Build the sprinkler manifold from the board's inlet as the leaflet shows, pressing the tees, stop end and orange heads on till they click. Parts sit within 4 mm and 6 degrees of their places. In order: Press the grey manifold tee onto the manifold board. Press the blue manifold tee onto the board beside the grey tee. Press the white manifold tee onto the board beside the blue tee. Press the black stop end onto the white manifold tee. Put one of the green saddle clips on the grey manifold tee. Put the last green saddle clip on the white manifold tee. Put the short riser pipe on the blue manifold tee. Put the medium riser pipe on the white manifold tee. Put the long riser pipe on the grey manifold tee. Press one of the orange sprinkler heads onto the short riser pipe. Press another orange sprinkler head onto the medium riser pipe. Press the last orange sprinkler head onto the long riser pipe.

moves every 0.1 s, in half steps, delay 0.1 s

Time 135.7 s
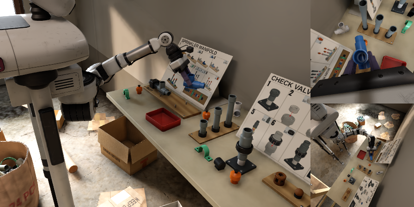C528 R542627539551581472454499411032e433622543

R468552556500538500500
R468556556502538501500
R467560558502538501500
R466562556500538500500
R467562554500534500500
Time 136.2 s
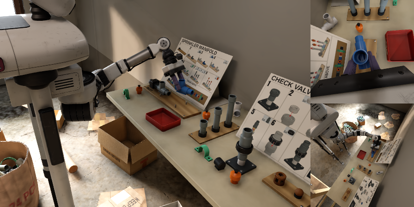C528 R534643554539581457426499433032e435628542

R472556547502528501500
R477550538502520501500
R485536524500512500500
R492524514500506500500
R498512506
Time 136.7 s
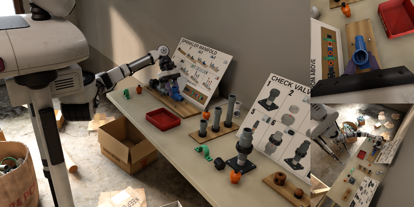C528 R529654563531581451416500446032e438630542

hold
hold
hold
hold
R493506512
R487514523503500499500
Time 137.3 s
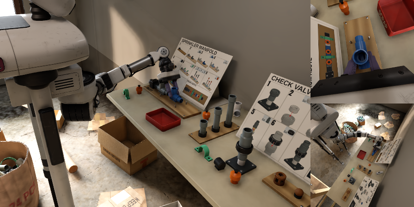C528 R528655564531582451416500446032e438630542

R485512524
R487504518
R488500521
R487500523
R484498526
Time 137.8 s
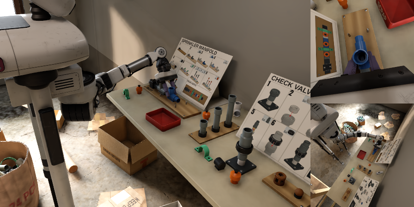C528 R524657570531582452416501446032e438629542

R485498522
R486498520
R487498518
R487498518
hold
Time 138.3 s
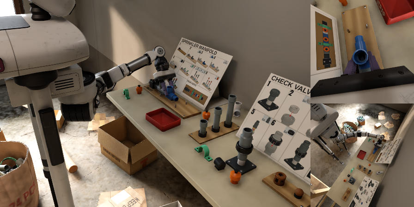C528 R523657572531582451415501447032e439628542

R493498508
R498498499
R501498496
R502498494
hold
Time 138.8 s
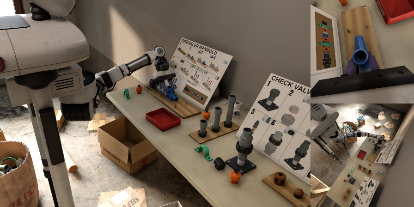C528 R523657572531582452415501447032e438628542

hold
R500498496500498500514
hold
hold
hold
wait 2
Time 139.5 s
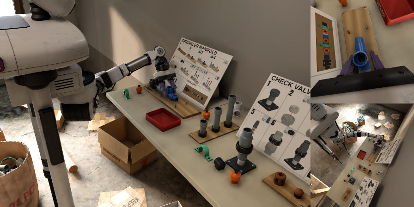C528 R523657571531582452416501446046e438629542

R500496500
R496478505500498500500
R493456508500496500510e492466505
R497440490501484503500e474466505
R506436466501472503500e456476503
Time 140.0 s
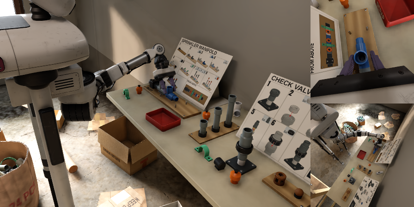C528 R523651572532582453417501444046e435624543

R516446446501466503500e449492498
R521460439501464503500e456502496
R524470436501464503500
R527474440501464503500
R532478444501464503500
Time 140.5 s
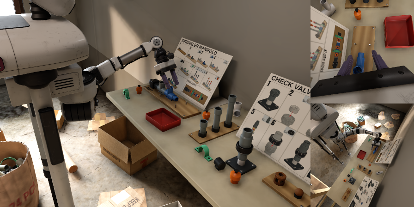C528 R527639557543584467439500421056e425622542

R534482449501462503500
R538486455501462503500
R541488460499464502500
R544492463499464502500
R547494466501462503500
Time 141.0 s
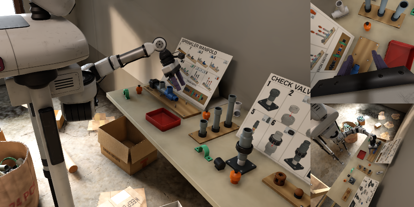C528 R537635544550585483469499405056e426617543

R550496470501462503500
R552496475499464504500
R555500478499464504500
R556502481501462503500
R558504483501462503500
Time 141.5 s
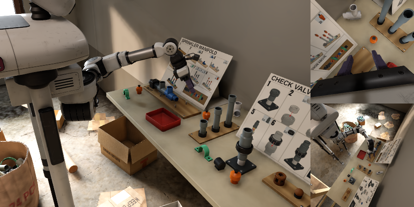C528 R551634537550587500503498400056e437609543

R561504486499464504500
R563508487499464504500
R564510490499462502500
R565510492499462502500
R568510496500464504500
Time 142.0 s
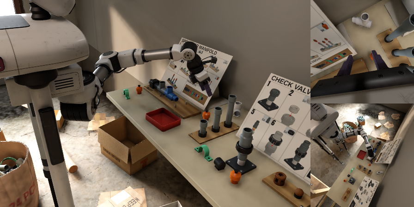C528 R568636534544588515537497407056e457602540

R570514496500464504500
R569516498499462502500
R570516501499462502500
R571518503499464504500
R571520503499466504500
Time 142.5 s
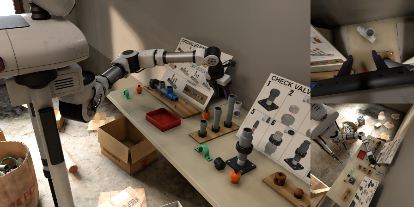C528 R587640533534590527566498425056e481599530

R569524505499466502500
R560526505501470503500
R549528506501478503500
R530526505500488500500
R515520506500494500500
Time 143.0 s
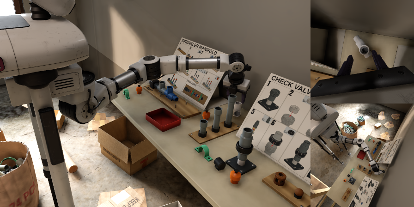C528 R603646534523591533583499445056e500602517

R504510506
hold
hold
hold
hold
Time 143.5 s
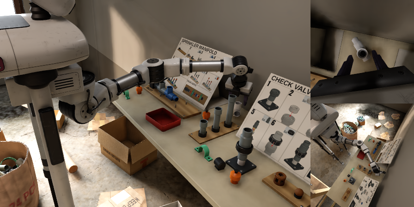C528 R604648535522591534584499446056e501603516

R503522503501500498500
R505542508
R505542508
R506528507
hold
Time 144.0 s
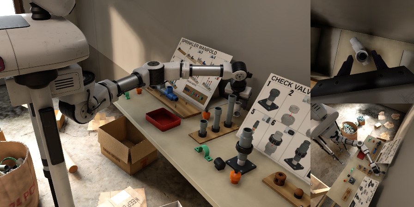C528 R605656537523591534584499446056e501606516

R499504502
hold
R500500500500498500460
R500500500500498500460
R500500500500500500460
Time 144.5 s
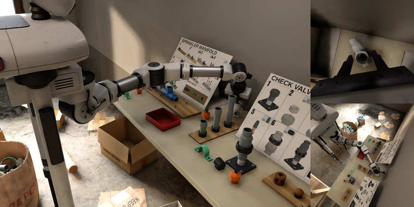C528 R605656537523591534585499447056e501607516

hold
R500500500500500500460
R500502500500500500467
hold
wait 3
R496472499500504500500
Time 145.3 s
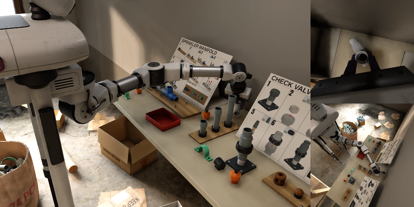C528 R605656537523591534584498447032e501607516

R492444499500508500500
R479428499500518500500
R470436495498530499500
R463452497500536500500
R461468496500538500500
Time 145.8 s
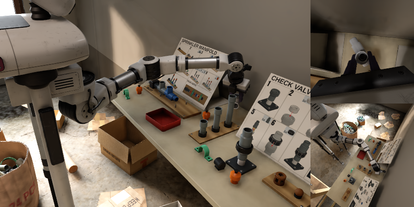C528 R600642536529591530574498433032e492600523

R461480496500538500500
R461486496499538502500
R462490494499538502500e452512531
R462492494498538499500
R461496496500538500500
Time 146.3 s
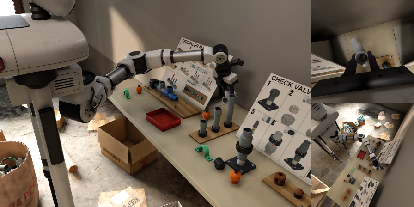C528 R588638535538591518543499410032e477601533

R461496496500538500500
R462494494500538500500
R461496496499536502500
R461498496499536502500
R462498499500538500500
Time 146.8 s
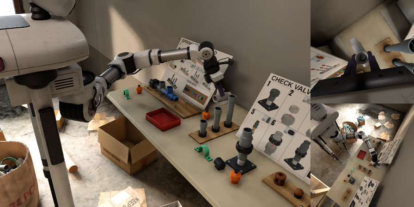C528 R579637534542591506514500401032e466604538

R462498499500538500500
R462498499497538501500
R461498500497538501500
R461498500500538500500
R461500500500536500500
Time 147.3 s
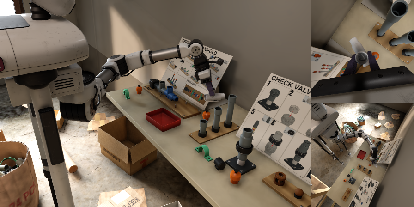C528 R569636534541591491478500402032e457608541

R461502502500536500500
R462504505500538500500
R464504506499538502500
R464504506499538502500
R465506508500538500500
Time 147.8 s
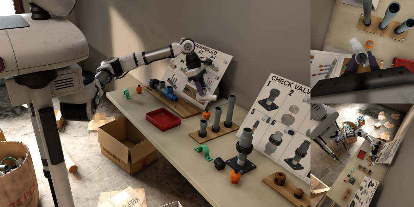C528 R557637535534591477443500418032e451611542

R463508512500538500500
R465510514500538500500
R467514515500536500500
R468516518499536502500
R468518522499538502500
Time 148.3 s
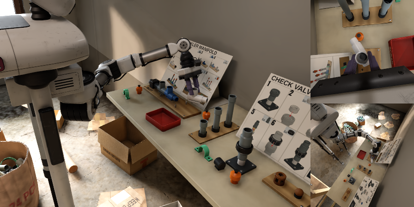C528 R548640539525591467419501442032e449615543

R470520523500538500500
R469522525500536500500
R469524527502534501500e502500501
R471526525502530501500e499490502
R477526521500524500500e497492501
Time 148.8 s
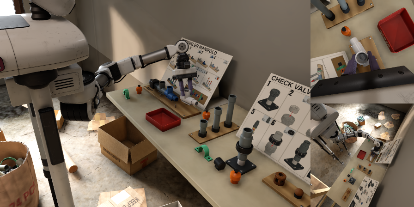C528 R541646545514591462405501468032e449615543

R484522515500516500500
R489518511500508500500
R495512507
hold
hold
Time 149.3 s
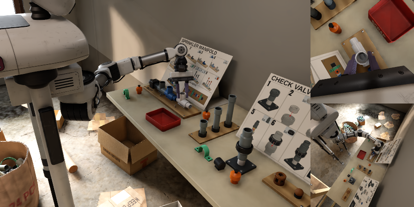C528 R538650548510591460402501478032e448616543

hold
hold
R492508510
R487516518
R486514520
R489504517
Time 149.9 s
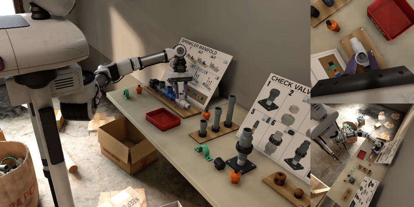C528 R536653550510591460402501478032e447617543

R489500519
R485498522
R485500524
R485500524e495486502
R486498520e492474504
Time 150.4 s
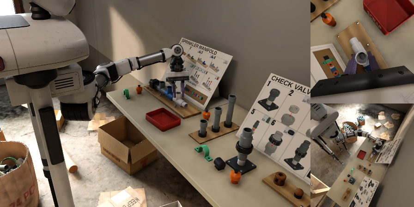C528 R533653556510591460402501478032e446616543

R487500518e493478502
R487500518
R490500515
R495500509
R498500499
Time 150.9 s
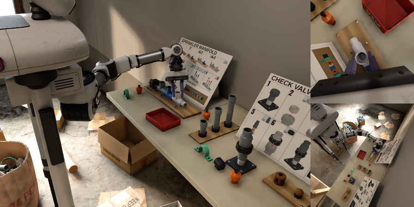C528 R533653556510591460402501479032e445613543

R501500496
R502498494
R502498494
hold
hold
R502498494501498503515
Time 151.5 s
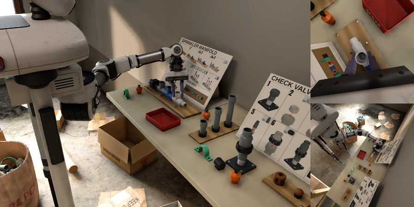C528 R533653556510591460402501478032e445613543

hold
R502498494500500500500
R501500496
hold
hold
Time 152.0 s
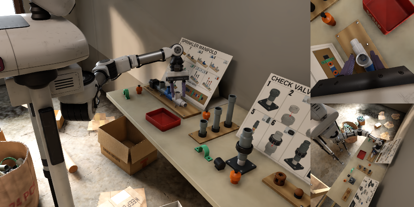C528 R533653555509591460402501478047e445613543

R499486502
R499464504
R502446488500498500503
R512442456
R520452424500496500500
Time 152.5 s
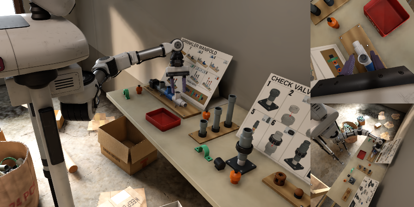C528 R534643551510591461403501477050e446609543

R526468403
R527482395500496500500
R528488391500496500500
R529492389500496500500
R529494389498496499500
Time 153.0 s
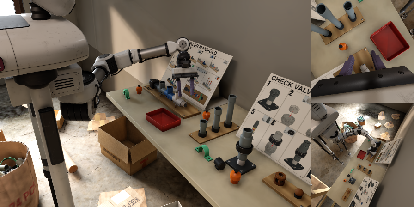C528 R541638524511592462403501474050e447607543

R528498391498496499500
R526500390500494500500
R526502390
R528504391498496499500
R528508391498496499500
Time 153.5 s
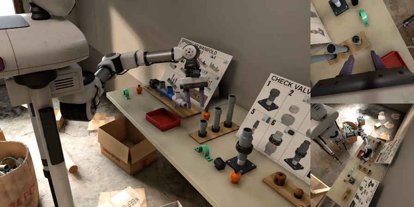C528 R548638494513592462405500470050e456605541

R528512391500496500500
R526514390500496500500
R527516393498496499500
R527518393498496499500
R527520395500496500500e565486469
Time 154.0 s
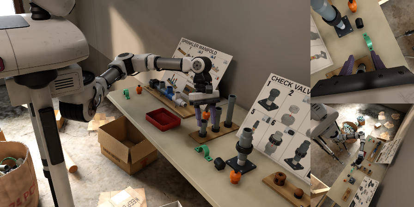C528 R556642465514591462406500466050e472603535

R525526398500496500500
R524534408500496500500
R519540426501496498500
R515544444
R510540461
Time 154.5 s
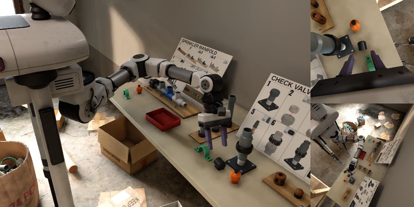C528 R561651443515592463407500463050e487603527

R506532479
R503518493
R501508498
hold
R500500500
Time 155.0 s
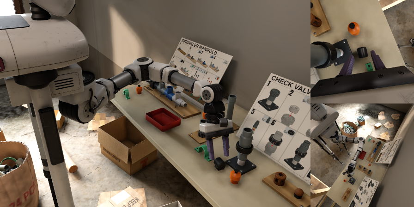C528 R562656440515591463407500463050e490605526

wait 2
R501514496
R504528491
R504534489497500501500
R504530491
R504522495
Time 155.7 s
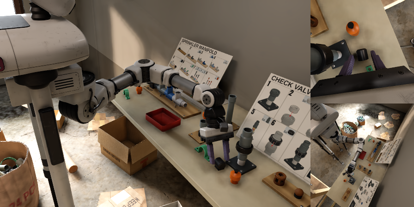C528 R563661438515591462407499463050e491608525

R503512497
R501506498
hold
hold
R500500500500500500460
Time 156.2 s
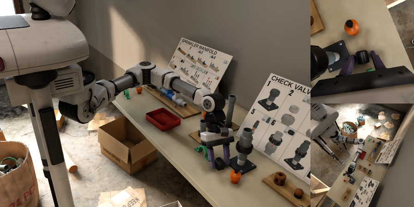C528 R563664437515591461407500463050e492609525

R500500500500500500460
R500500500500500500460
R500500500500500500460
R500500500500500500490
R500500500500500500490
R500500500500500500490
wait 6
R498472506
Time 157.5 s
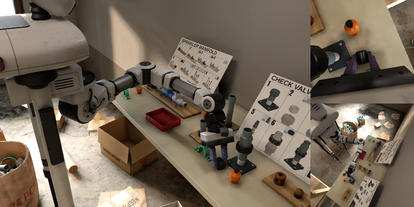C528 R563664437515591461407500463032e492609525

R498446516500498500500
R494432538
R491432559500496500500
R487434574500496500500
R485440584500496500500
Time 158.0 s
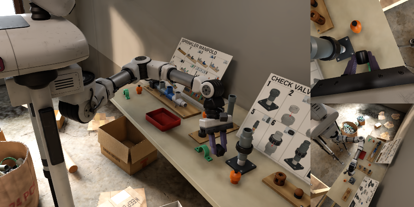C528 R561648449516591462408500461032e483602530

R487448591500494500500
R486456595500494500500
R485462597500496500500
R484468599502496501500
R484474601502494501500
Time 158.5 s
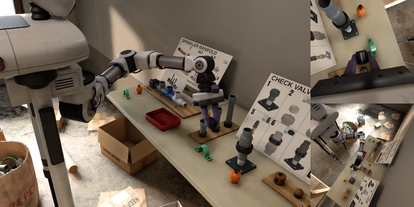C528 R558637472518591463410501457032e467599537

R483482603499494502500
R484492605500494500500
R482500604500494500500
R482508604502494501500
R483514603502494501500
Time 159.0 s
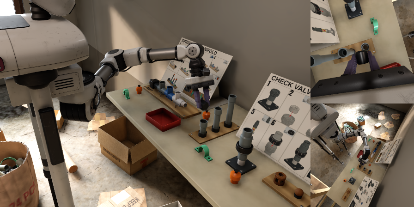C528 R553634500520591464412500452032e454602541

R484524599500494500500
R483532596500494500500
R485542586
R485548573502496501500
R486554559
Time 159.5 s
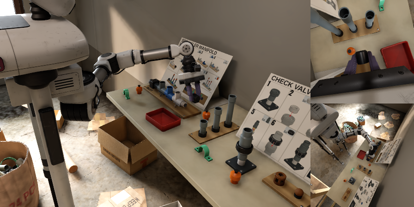C528 R549642525522591465415500448032e447608543

R488554544
R491554531
R492548522
R494536515
R497522507
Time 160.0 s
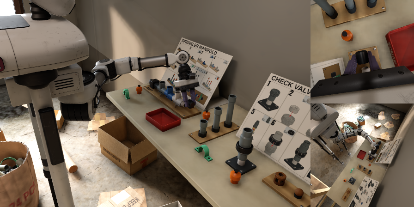C528 R546656535522591466415500447032e444614543

R499510502
hold
R500500500
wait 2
R492510510500498500500
R487520518
